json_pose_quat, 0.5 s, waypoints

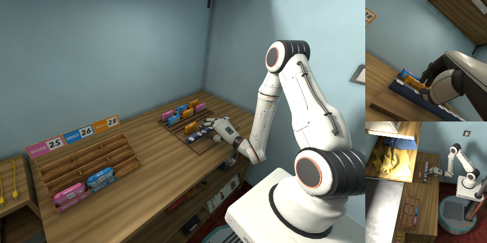R 579 -75 895, 80 9 -59, 59 8 80, 13, tips 21 49 177, 34 83 178, 9 83 178, -14 57 94, -30 56 85. Base. Camera 56 459 1493, 65 -48 -59, -57 -82 4
{"arm": {"position": [0.579, -0.075, 0.895], "rotation": [0.302, 0.591, 0.669, 0.334], "gripper": 0.013, "thumb": [0.021, 0.049, 0.177], "index": [0.034, 0.083, 0.178], "middle": [0.009, 0.083, 0.178], "ring": [-0.014, 0.057, 0.094], "little": [-0.030, 0.056, 0.085]}, "base": [0.000, 0.000, 0.000]}

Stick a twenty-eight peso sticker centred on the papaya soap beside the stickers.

{"arm": {"position": [0.581, -0.074, 0.869], "rotation": [0.333, 0.574, 0.650, 0.370], "thumb": [0.021, 0.050, 0.177], "index": [0.034, 0.083, 0.179], "middle": [0.009, 0.083, 0.179], "ring": [-0.013, 0.057, 0.094], "little": [-0.030, 0.055, 0.085]}}
